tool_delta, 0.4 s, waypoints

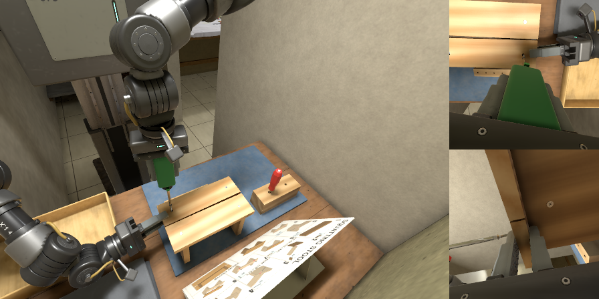R -128 579 313, 78 0 63, 1 100 0, 16. L -109 395 331, 1 100 -1, -94 0 -33, 42. Base. Camera 723, 6 68 73, 100 -9 0

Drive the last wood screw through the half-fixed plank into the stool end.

R500501501500500500485 L500500510500500500490 B500500500
